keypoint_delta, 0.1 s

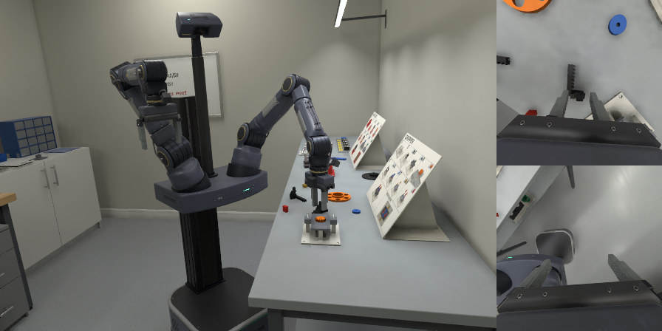R -292 182 1092, 0 100 0, -78 0 -63, 110. L 235 466 1185, 0 100 0, 49 0 -87, 40. Base. Camera 511, -1 25 97, 100 6 0

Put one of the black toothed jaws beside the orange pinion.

R500500500 L500509501501499499501500499 B500500500
